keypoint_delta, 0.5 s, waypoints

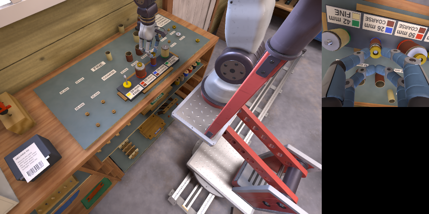R -50 508 603, 0 100 -1, -49 0 -87, 17, tips 18 -15 146, 18 17 147, -18 6 142, -18 -6 142. Base. Camera 1444, 1 87 49, 100 -1 0

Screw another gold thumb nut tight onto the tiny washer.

R517500509504500466496500533t500509497i500485495m500499500r500502500 B500500500
